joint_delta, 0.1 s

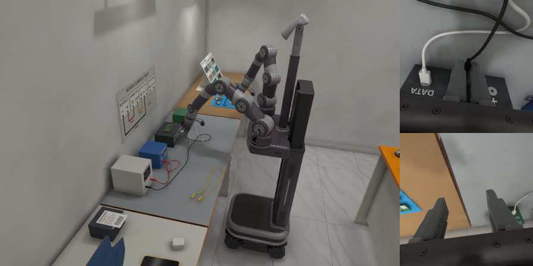R joints 49 -6 17 139 57 23 -101, 296 -349 959, 43 0 -90, 0 100 0, 60. L joints -17 48 2 92 -12 24 27, 559 58 850, 27 1 -96, 0 100 1, 9. Torso joints 649. Base. Camera 48 1699 1869, 21 -84 -50, -97 -25 2

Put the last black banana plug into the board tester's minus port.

R500500500500500500500500 L500517493475509512491491 B500500500
